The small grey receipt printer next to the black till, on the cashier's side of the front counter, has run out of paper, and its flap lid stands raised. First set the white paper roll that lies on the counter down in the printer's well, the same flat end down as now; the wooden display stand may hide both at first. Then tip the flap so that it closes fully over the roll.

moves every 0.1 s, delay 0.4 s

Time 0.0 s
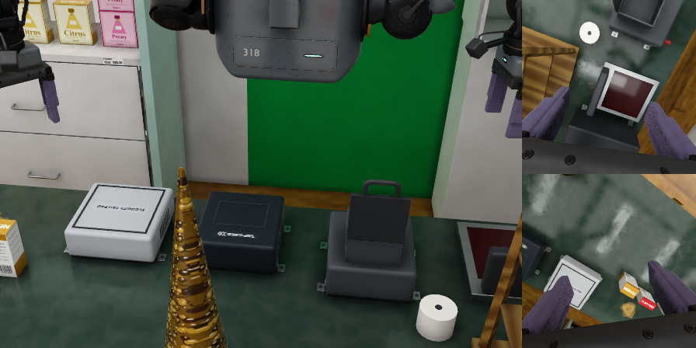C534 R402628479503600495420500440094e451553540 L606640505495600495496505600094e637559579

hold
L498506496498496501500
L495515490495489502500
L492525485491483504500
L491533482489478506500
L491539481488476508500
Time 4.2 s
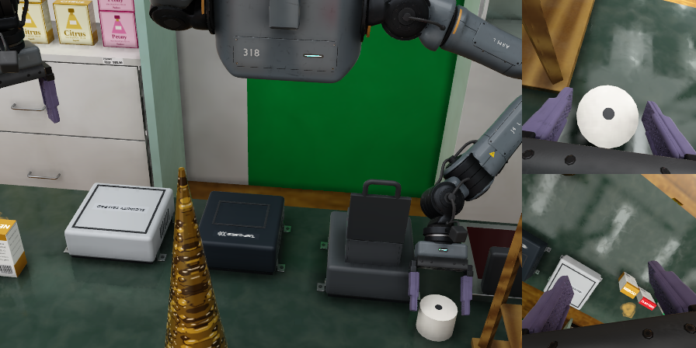C534 R402628479503600495420500440094e451553540 L584727476492569428401500511080e651643562

L500500500500500500490
hold
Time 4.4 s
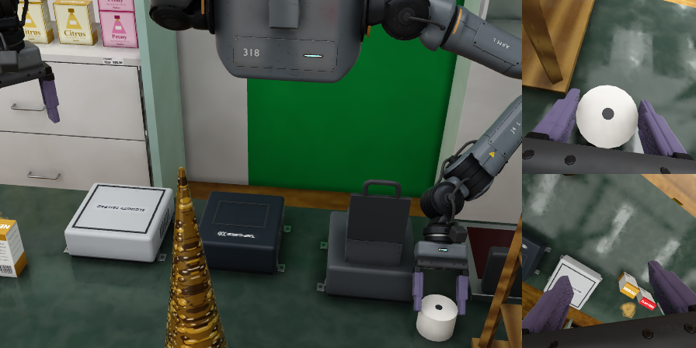C534 R402628479503600495420500440094e451553540 L584727476492569428401500511071e651643562

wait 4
L502494502500505500500
L504487505500510500500
L506481506500514500500
L506478508500517500500
L506477510500518500500
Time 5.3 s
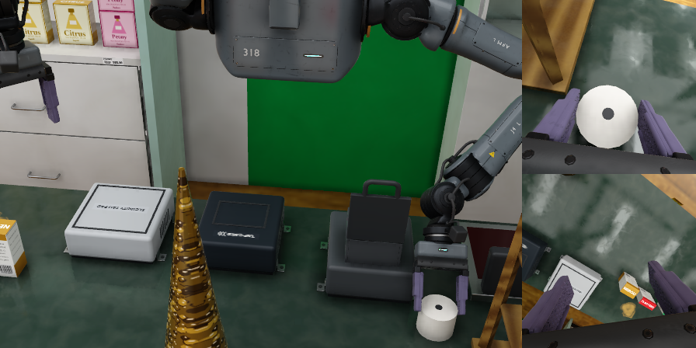C534 R402628479503600495420500440094e451553540 L584727476491569428401500513071e651643562

L506477511500518500500
L505478512500519500500
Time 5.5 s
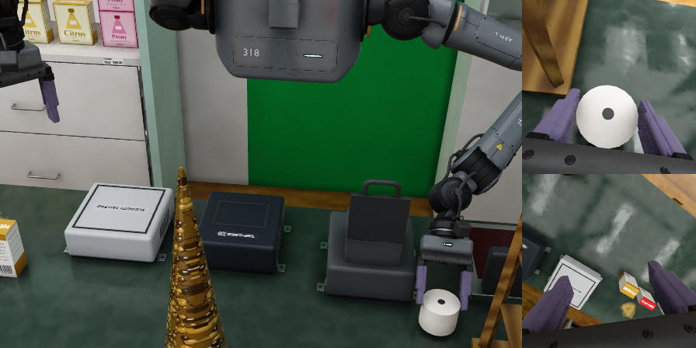C534 R402629480504600495420500440094e451553540 L585724477484569429402500522071e653638563

L504479513500519500500
L503480514500518500500
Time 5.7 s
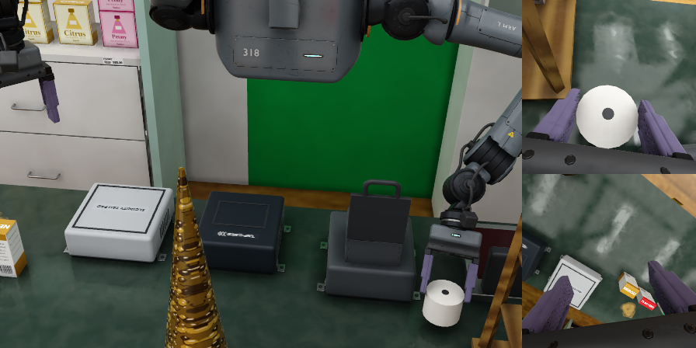C534 R402628479504600495420500440094e451553540 L586719479475569432406500535071e655629564

L502479514500518500500
L501479515500518500500
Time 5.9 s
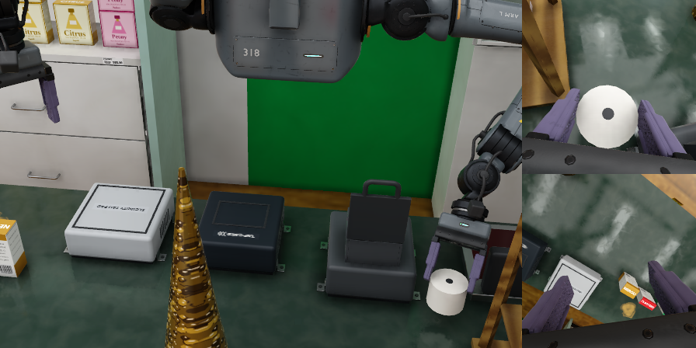C534 R402629480504600495420500440094e451553540 L588714482466569436412500547071e656620565

L500480516500518500500
L497480516500519500500
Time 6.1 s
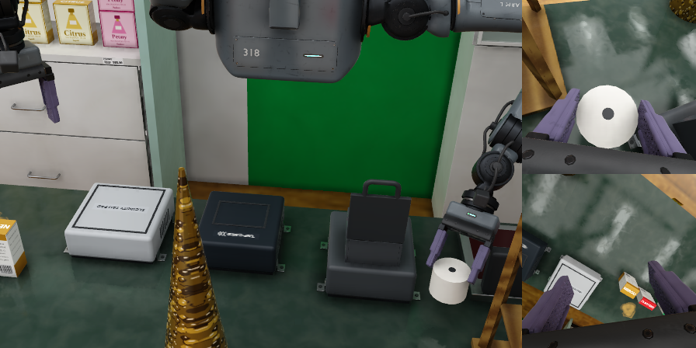C534 R402628479504600495420500440094e451553540 L588709485457569442420500560071e657612567

L496480517500519500500
L495481517500518501500
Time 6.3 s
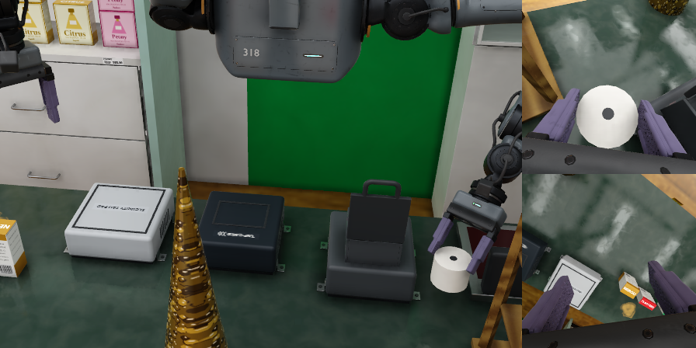C534 R402628480504600495420500440094e451553540 L589704488449569449429500570071e656605568

L493482518500518501500
L491483518500518500500
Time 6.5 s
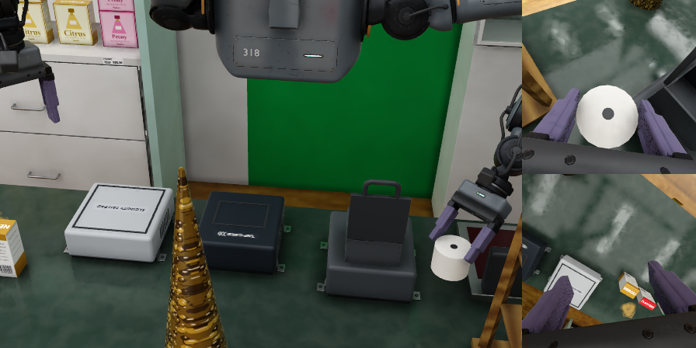C534 R402629480504600495420500440094e451553540 L588700492442569456440500580071e655599569

L490484518500518500500
L489487518500519500500
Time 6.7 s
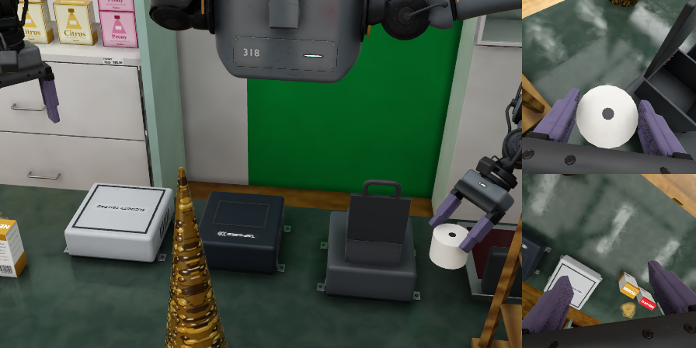C534 R402628479504600495420500440094e451553540 L587696496437569465452500588071e654594570

L489489518500519500500
L488492518500518500500
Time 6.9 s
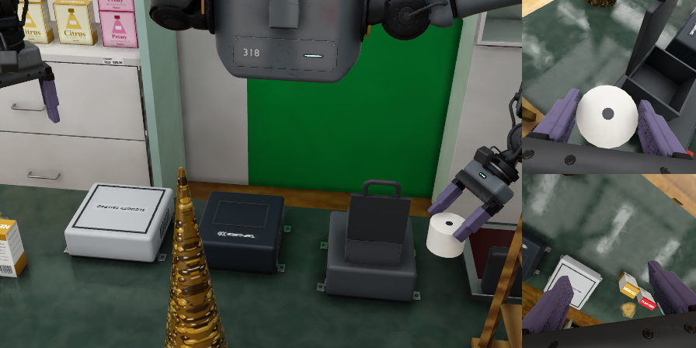C534 R402629480504600495420500440094e451553540 L586692500432569474465500594071e654591571

L488494517500517500500
L490497514501514500500
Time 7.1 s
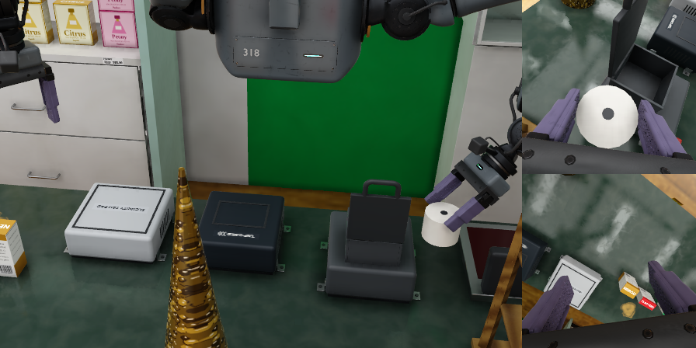C534 R402629479503600495420500440094e451553540 L583688504429569484478500598071e653588571

L493499510500510500500
L496500505500506501500
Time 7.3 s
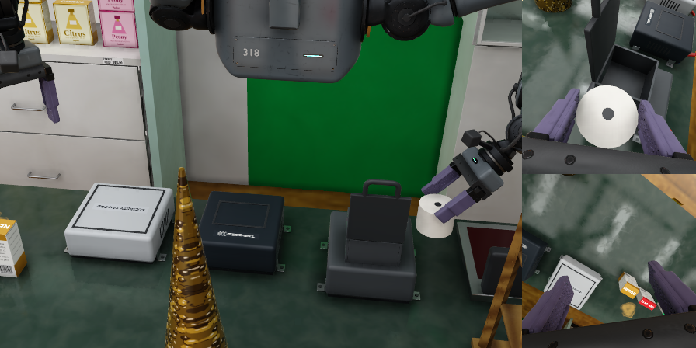C534 R402628479503600495420500440094e451553540 L581686508428569495493500600071e652587569

hold
L501500499500500500500
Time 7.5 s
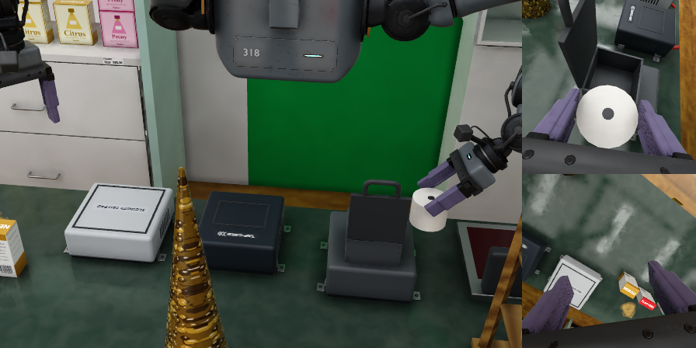C534 R402629480503600495420500440094e451553540 L578685512428569504505500600071e652587568

L501500500
L498500500
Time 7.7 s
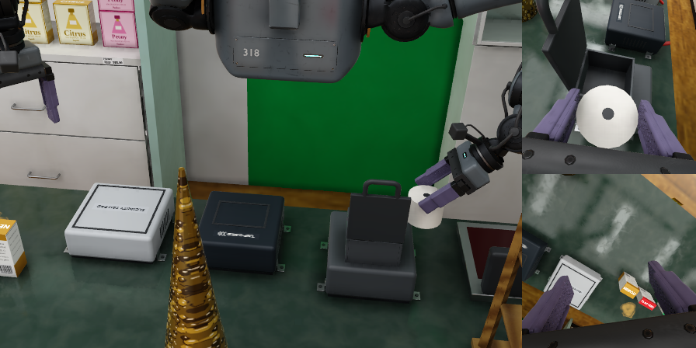C534 R402628479503600495420500440094e451553540 L577685514428569509512500599071e652588566

L488500501
L477501502
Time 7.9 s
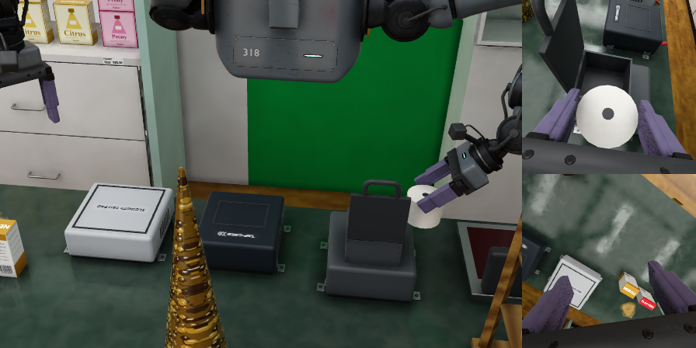C534 R402628479503600495420500440094e451553540 L576685514428568510513500599071e652589566

L469502503
L467502503
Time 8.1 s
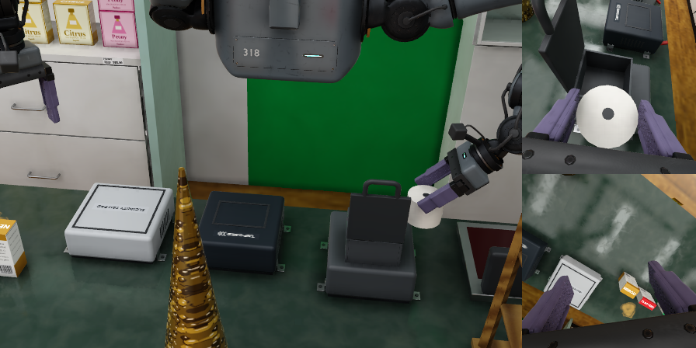C534 R402629479503600495420500440094e451553540 L577685514428569509513500599071e652589566

L470503503
L475504502
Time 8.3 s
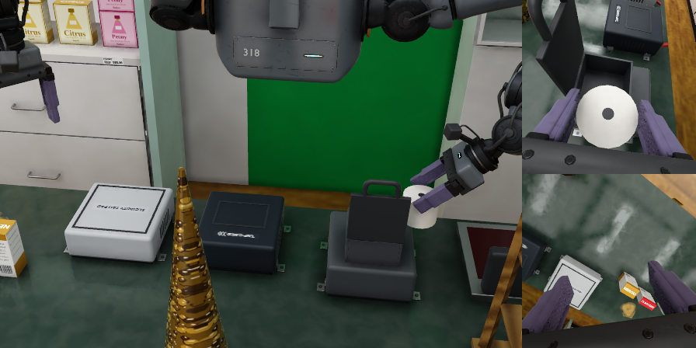C534 R402629479503600495420500440094e451553540 L573686514428569509513500599071e653590565

L479506501e503571503
L485514500e497572503
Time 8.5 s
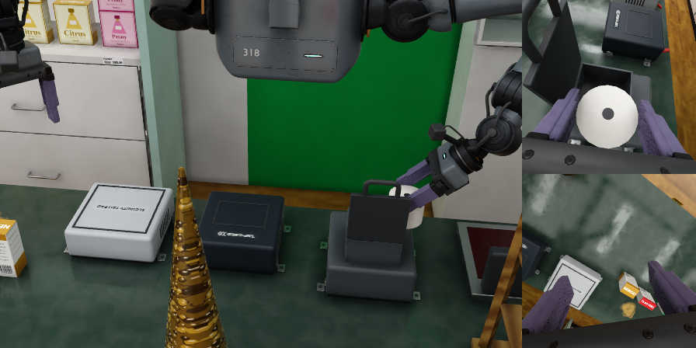C534 R402628479503600495420500440094e451553540 L566686515428569509513500599071e654596564

L490520499
L495523498
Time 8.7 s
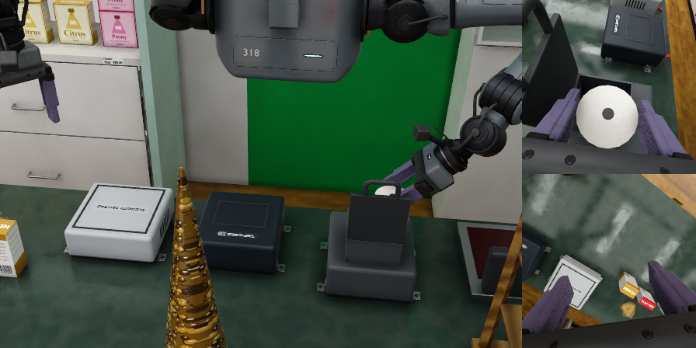C534 R402628479503600495420500440094e451553540 L559687516428569509513500599071e655604562

L499522499
L500518500
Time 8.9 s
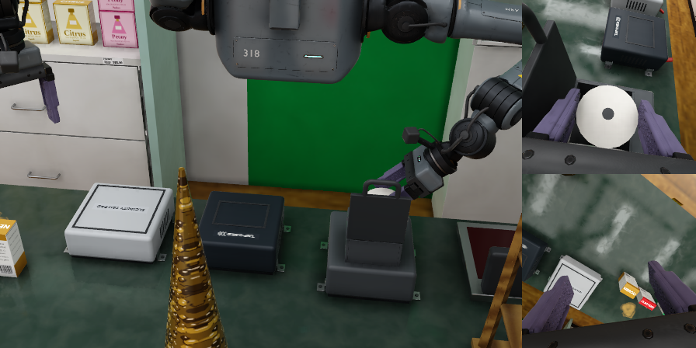C534 R402629479503600495420500440094e451553540 L555689516428569509512500599071e656619563

L500514500
L500512499
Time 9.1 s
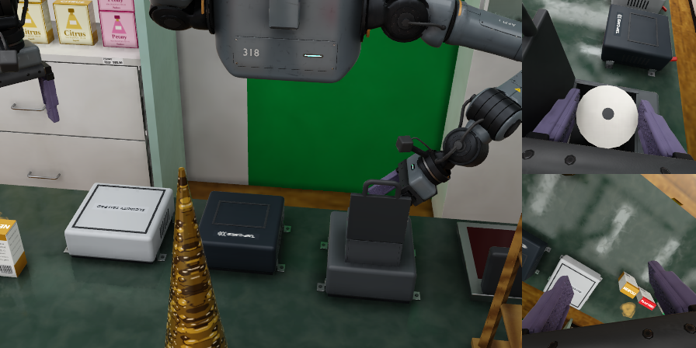C534 R402628479503600495420500440094e451553540 L553694516428569509513500599071e654631563

L500510499
L501509500
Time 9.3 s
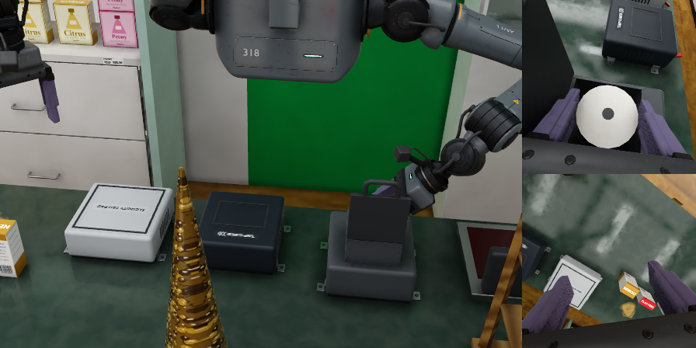C534 R402629480503600495420500440094e451553540 L553699515428569509513500599071e653636563

L501508500
L500504500
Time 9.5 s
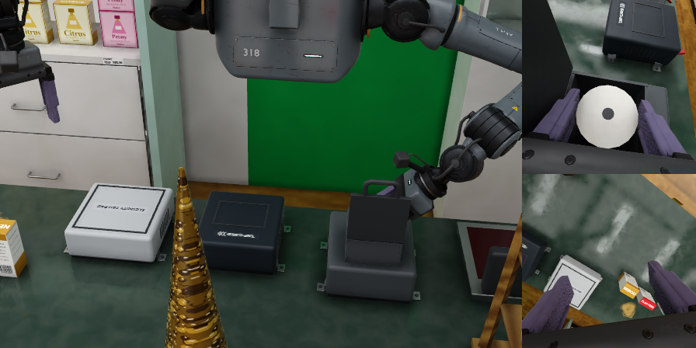C534 R402629479503600495420500440094e451553540 L553702515428569509513500599071e652639563

hold
hold
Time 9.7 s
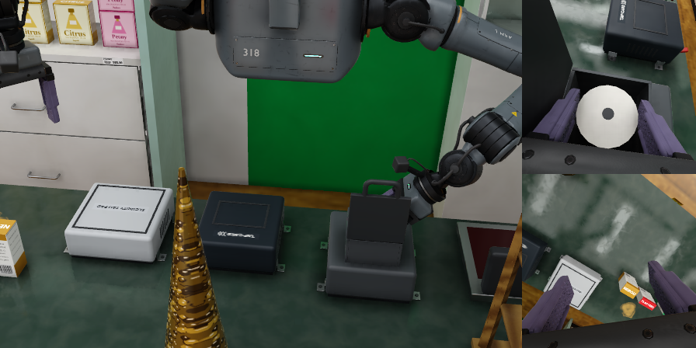C534 R402628479503600495420500440094e451553540 L553704515428569509513500599071e652641563

L500501500500500499510
L500501500500500499504
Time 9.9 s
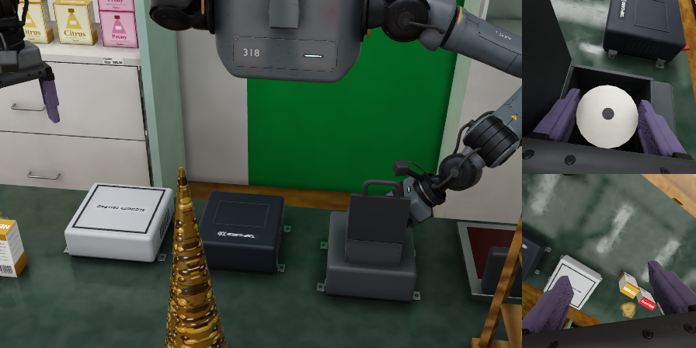C534 R402629480503600495420500440094e451553540 L553706515428568509513500599071e652642564

hold
hold
hold
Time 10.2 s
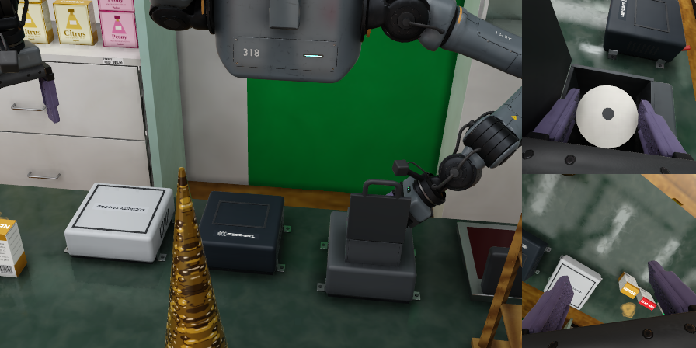C534 R402628479503600495420500440094e451553540 L553706515428569509513500599071e652642564

hold
hold
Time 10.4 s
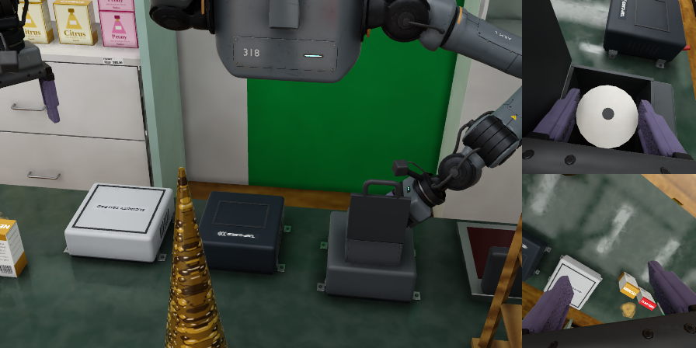C534 R402629479503600495420500440094e451553540 L553706515428569509513500599071e652642563

hold
hold
